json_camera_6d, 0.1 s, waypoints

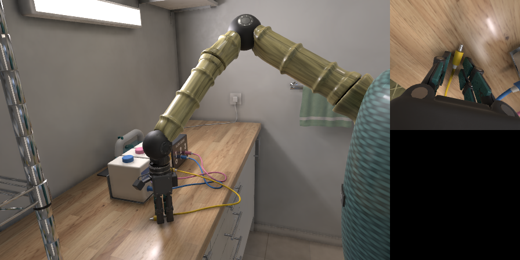R -98 264 819, 5 96 29, -27 -26 93, 30. Base. Camera 502, -5 -96 -29
{"arm": {"position": [-0.098, 0.264, 0.819], "rotation": [-0.962, 0.120, -0.246, -0.269, -0.264, 0.926], "gripper": 0.030}, "base": [0.000, 0.000, 0.000]}

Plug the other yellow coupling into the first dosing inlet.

{"arm": {"position": [-0.099, 0.265, 0.818], "rotation": [-0.962, 0.120, -0.245, -0.269, -0.264, 0.926], "gripper": 0.000}, "base": [0.000, 0.000, 0.001]}
